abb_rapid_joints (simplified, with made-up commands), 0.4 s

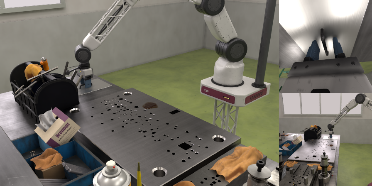R joints 25 31 20 85 0 44 -25, 871 -393 22, 0 0 -100, 0 -100 0, 41. Camera 1603 1054 632, -57 -72 -39, -78 62 -2
MoveAbsJ [24.8,31.1,20.1,84.9,-0.1,43.9,-24.7], v10, fine, tool0;
g_MoveTo 41.2;

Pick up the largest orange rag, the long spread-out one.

MoveAbsJ [24.8,30.6,19.8,84.9,-0.1,44.6,-24.7], v30, fine, tool0;
g_MoveTo 52.0;
